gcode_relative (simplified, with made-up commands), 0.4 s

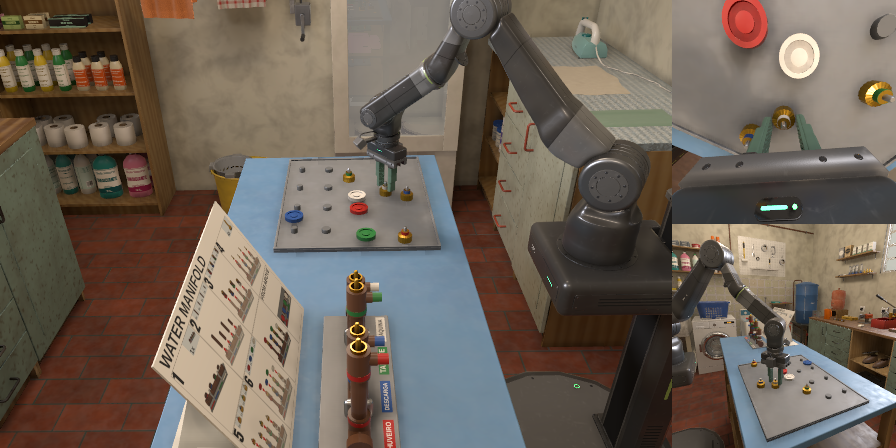R 502 -356 39, 0 0 -100, 61 -79 0, 34. Base. Camera 602 1077 791, 2 -85 -52, -100 -1 -3

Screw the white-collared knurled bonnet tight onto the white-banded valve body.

G91 G1 X-0.5 Y0.3 Z-0.7 A0.0 B0.0 C0.0 S0.4
